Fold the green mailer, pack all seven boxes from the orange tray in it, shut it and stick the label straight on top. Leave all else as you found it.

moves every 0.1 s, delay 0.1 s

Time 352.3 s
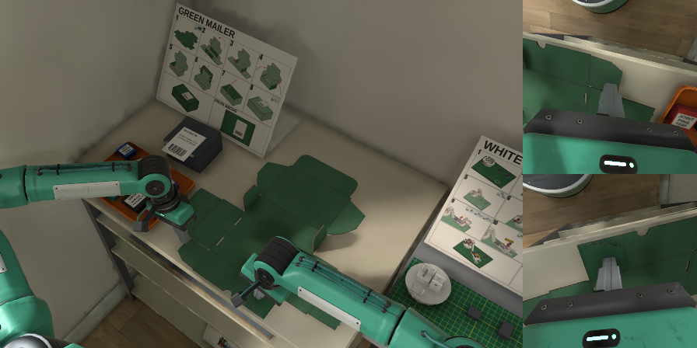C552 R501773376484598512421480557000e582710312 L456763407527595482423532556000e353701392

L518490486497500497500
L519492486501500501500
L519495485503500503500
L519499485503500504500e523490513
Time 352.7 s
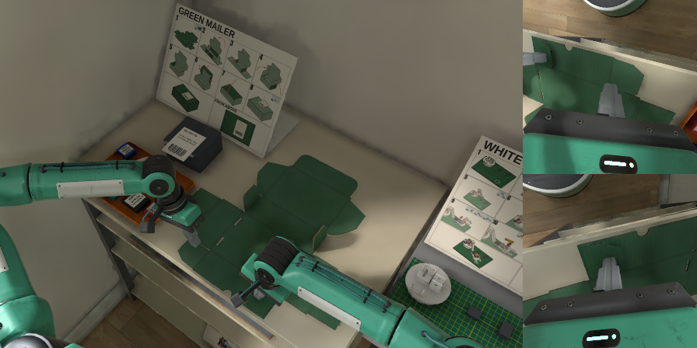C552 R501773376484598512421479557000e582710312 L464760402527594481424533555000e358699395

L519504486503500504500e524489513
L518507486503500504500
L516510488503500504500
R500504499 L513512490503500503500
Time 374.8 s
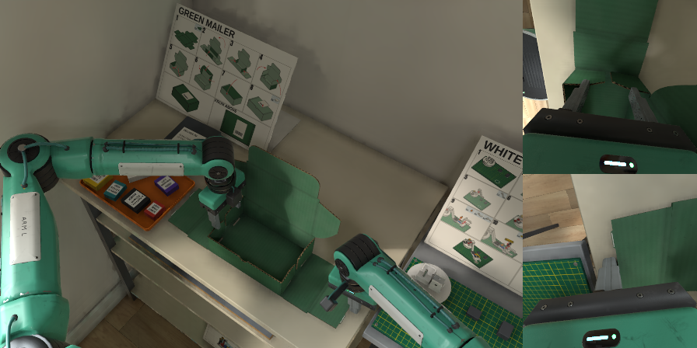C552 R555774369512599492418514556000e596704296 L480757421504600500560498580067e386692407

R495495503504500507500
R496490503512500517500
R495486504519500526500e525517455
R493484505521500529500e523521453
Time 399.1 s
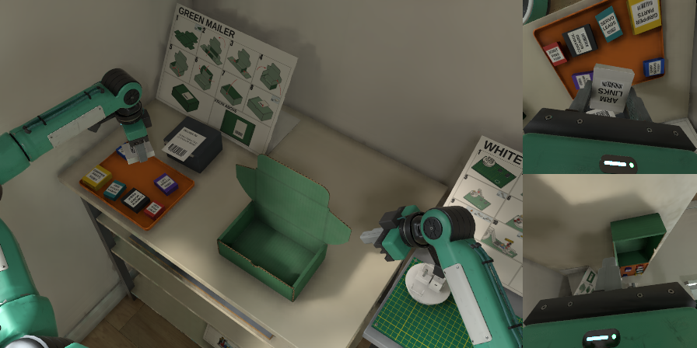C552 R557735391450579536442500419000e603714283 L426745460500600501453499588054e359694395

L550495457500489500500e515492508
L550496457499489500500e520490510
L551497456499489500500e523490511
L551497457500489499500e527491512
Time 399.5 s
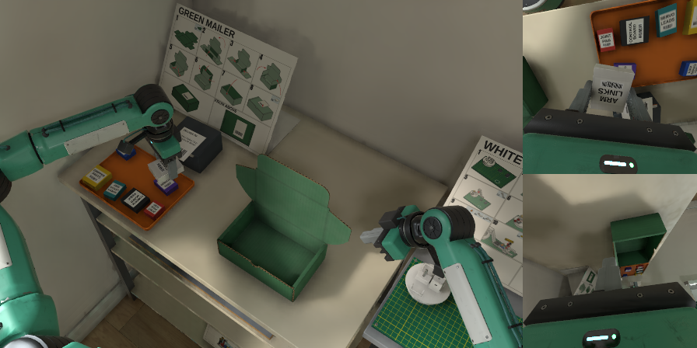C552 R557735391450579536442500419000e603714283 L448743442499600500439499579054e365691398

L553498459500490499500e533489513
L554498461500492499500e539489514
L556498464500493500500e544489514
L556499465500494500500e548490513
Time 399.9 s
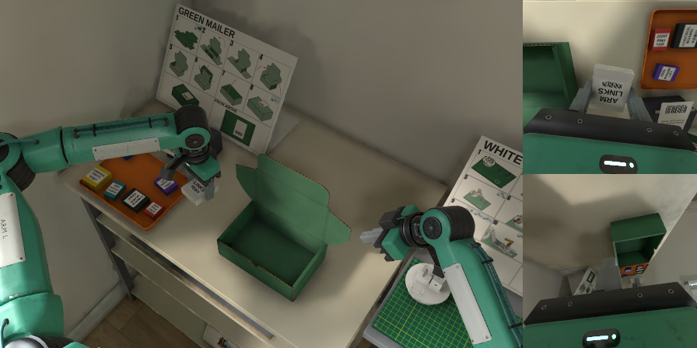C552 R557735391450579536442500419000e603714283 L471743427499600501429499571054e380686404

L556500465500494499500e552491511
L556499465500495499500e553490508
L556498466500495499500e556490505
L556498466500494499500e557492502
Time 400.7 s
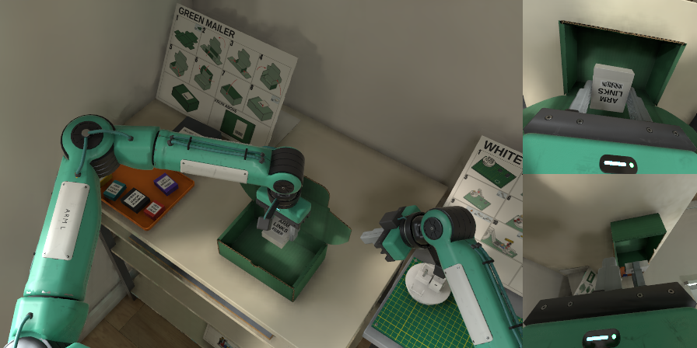C552 R558735391450579536442500419000e603714283 L516748400499600500419499559054e424681407

L509517494
L500503499
L498499499500500499500
hold
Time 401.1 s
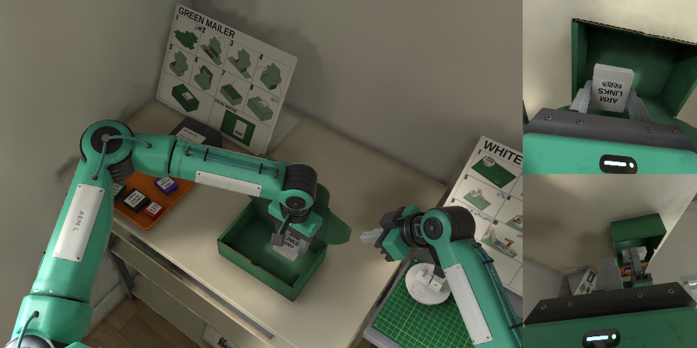C552 R557735391450579536442500419000e603714283 L518752399500600500419500558054e427683408

L501499499500501500500
L503499499500502500500
L503507498500502500500
L501522498e507510501
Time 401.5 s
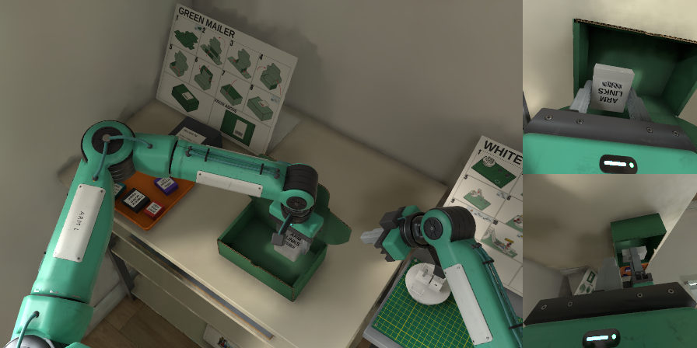C552 R558735391450579536442500419000e603714283 L520754398500600500420500560054e428684408

L500534499e507515502
L499538500e506520503
L499533500e506517502
L499523499e506513501
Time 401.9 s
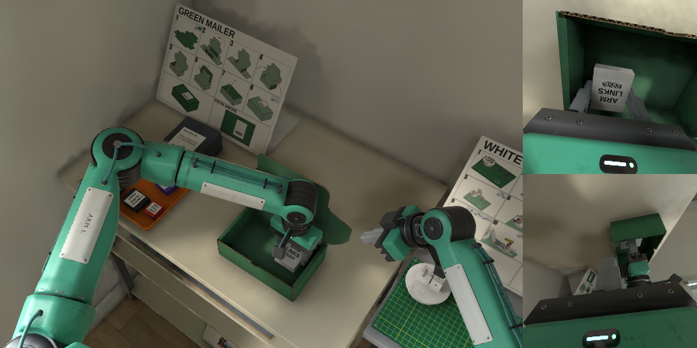C552 R557735391450579536442500419000e603714283 L520769399500600500420500560054e430691408

L499511498
L499504499
hold
hold
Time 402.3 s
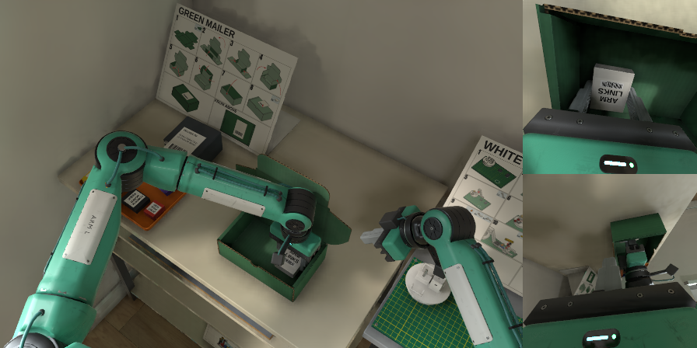C552 R557735391450579536442500419000e603714283 L520772398500600500420500560054e430692409

hold
L499500500501500500520
hold
hold
hold
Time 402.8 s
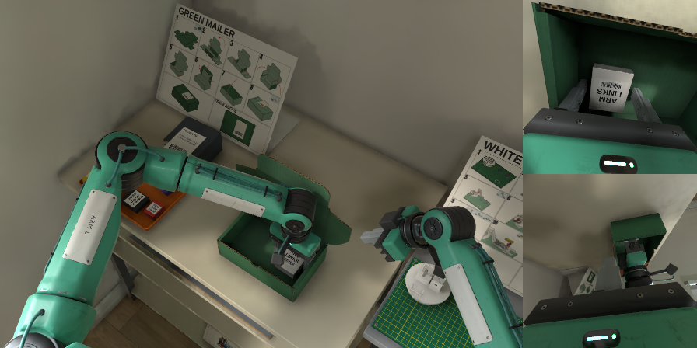C552 R557735391450579536442500419000e603714283 L520772399500600500420500560074e430692409

L499484498
L499460498
L496442499e493473496
L492437500500498500500e487472496
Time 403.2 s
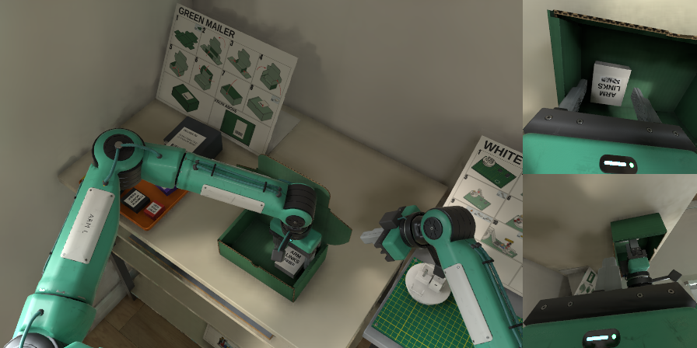C552 R557735391450579536442500419000e603714283 L520761398500600500420500560074e428686408

L479448507500494500500e477478498
L462467516500489500500e462488501
L448485524500486500500e450496502
L443495527499484500500e446503501
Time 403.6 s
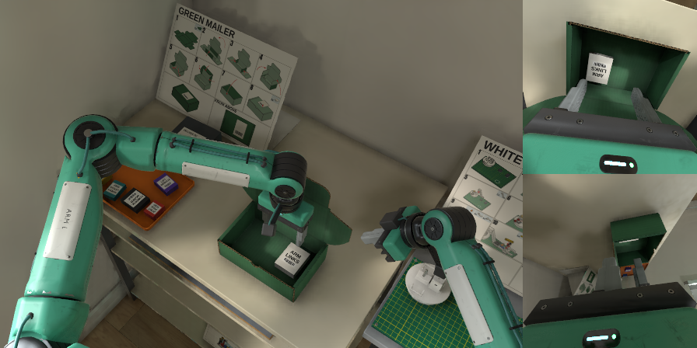C552 R558735391450579536442500419000e603714283 L508743403500600501414500551074e412679407

L442499527499483501500e447505498
L443500527500483501500e447506495
L444500527501484501500
L444499527501484500500
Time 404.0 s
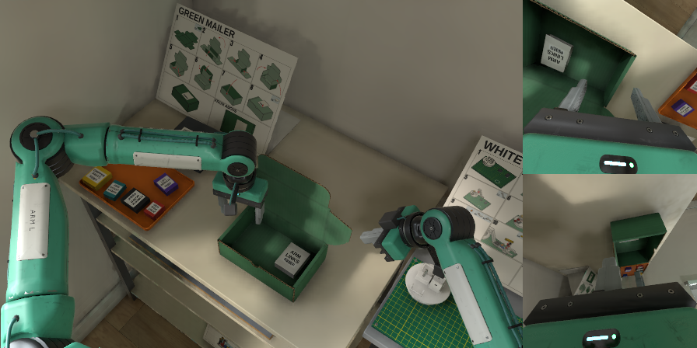C552 R557735391450579536442500419000e603714283 L484743414500600500404500528074e388682405

L443500527500483501500
L442500527500482501500e455511486
L443500527500481501500e458510484
L444500527500480500500e462513484
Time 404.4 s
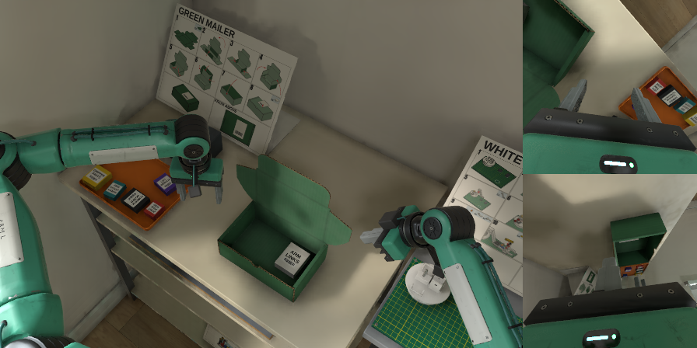C552 R557735391450579536442500419000e603714283 L459743426500600500400500503074e367687398

L444501527500478500500e466515484
L444502527501477501500e468514483
L444502527501476501500e473513484
L444501527500475501500
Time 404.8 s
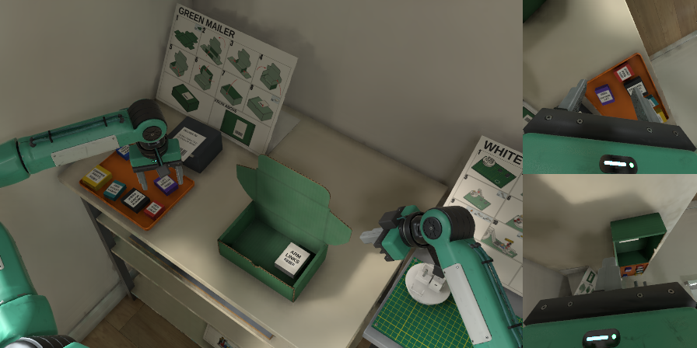C552 R557735391450579536442500419000e603714283 L435744438500600500405500470074e352693390

L444501527500475501500
L444502526501476501500
L444502527501476501500
L444502527501475501500
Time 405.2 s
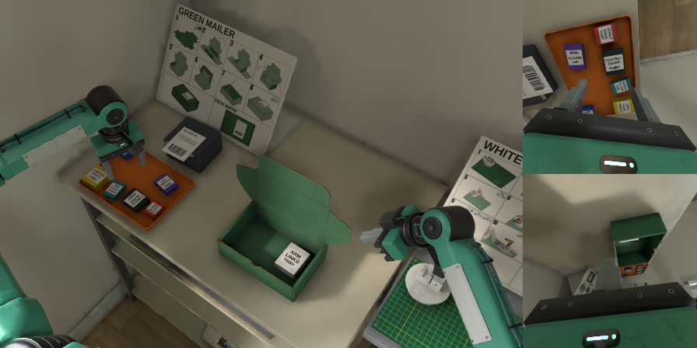C552 R557735391450579536442500419000e603714283 L411745449500600500422500438074e344699384

L452512523501478501500
L465530516501485501500
L479533509500491500500
L491517503500496500500
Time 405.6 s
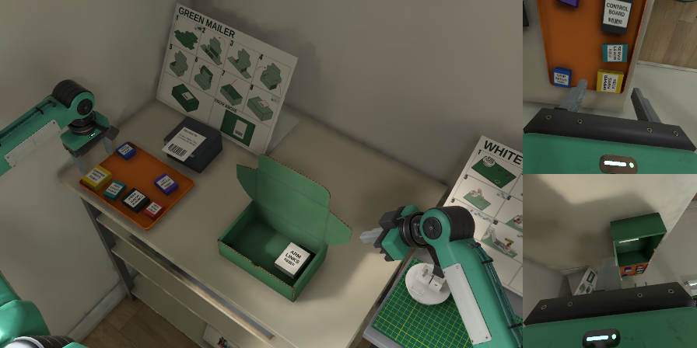C552 R557735391450579536442500419000e603714283 L392754458499600500442499419074e340703381

L499502500
hold
hold
hold
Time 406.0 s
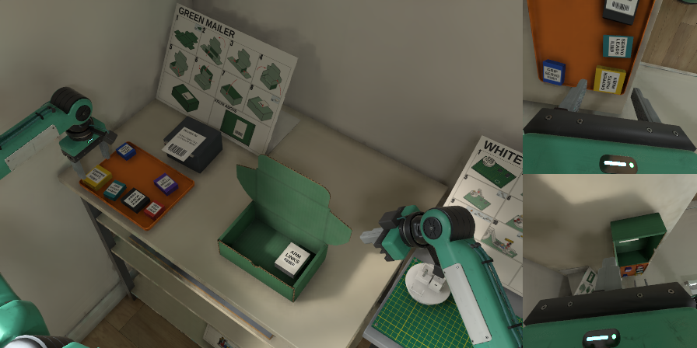C552 R557735391450579536442500419000e603714283 L391757459499600500444499417074e340703381

L499517499
L499533499500501500500e503500501
L498531499e502500502
L500517499e503500503
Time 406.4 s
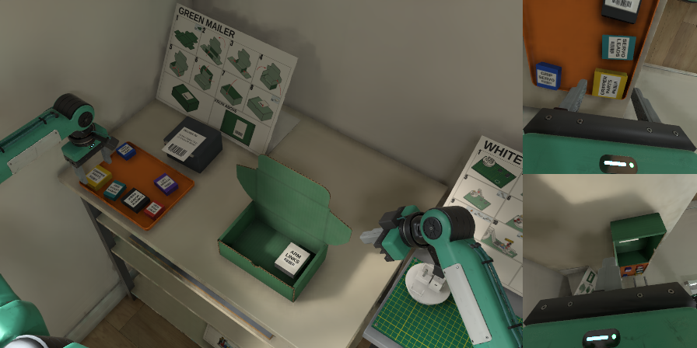C552 R557735391450579536442500419000e603714283 L391766459499600499443499418074e341703381

L502507501e505499505
L505502505501500500500e508496507
L504504504
L502507501
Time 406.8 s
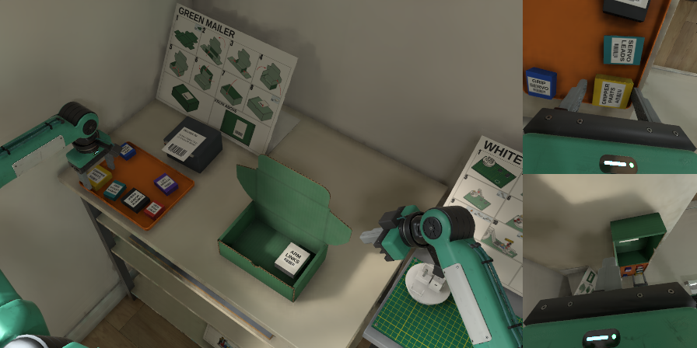C552 R557735391450579536442500419000e603714283 L392769461499600500443499418074e342703383

L500506499
hold
hold
L500498498
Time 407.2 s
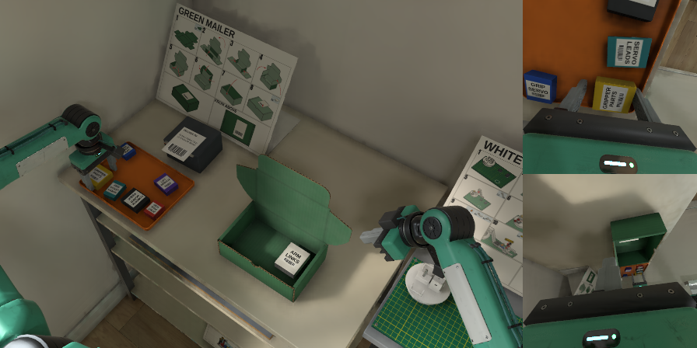C552 R557735391450579536442500419000e603714283 L392772461499600500443500418074e342703383

L500498498500500500460
L500498499500500500460
L500498499500500500460
L500499499500500500490
L500494498500500500490
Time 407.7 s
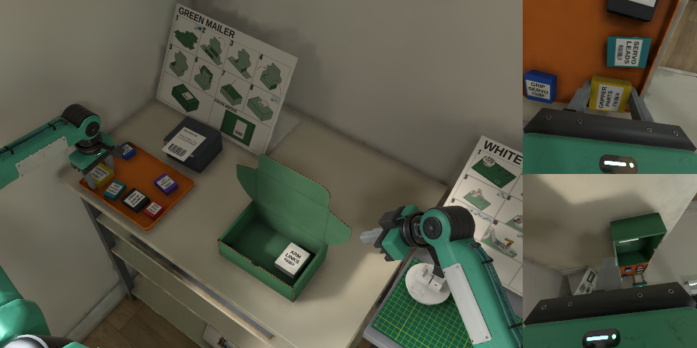C552 R557735391450579536442500419000e603714283 L392772461499600500443499418058e342703383

L501472499500500500490
L502449499
L509439495500504500500
L519444489500508500500
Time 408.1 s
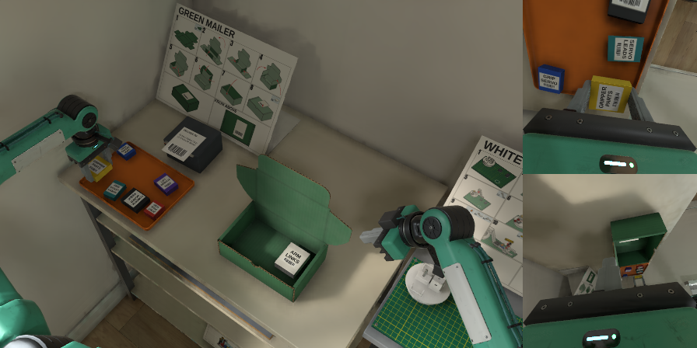C552 R557735391450579536442500419000e603714283 L392758461500600500442500418058e342701382

L535462481500515501500
L549481474500521501500e512486509
L555493470500524500500
L556495470499524499500
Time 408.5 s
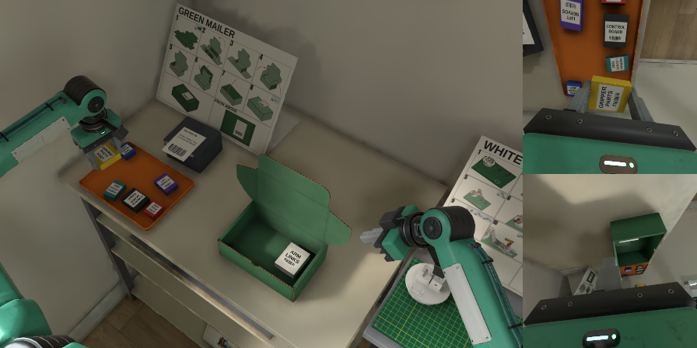C552 R557735391450579536442500419000e603714283 L409744453498600501424499435058e346697385

L556498469499525499500
L557498469499525499500
L557498469500525499500e529484518
L558497469500524500500
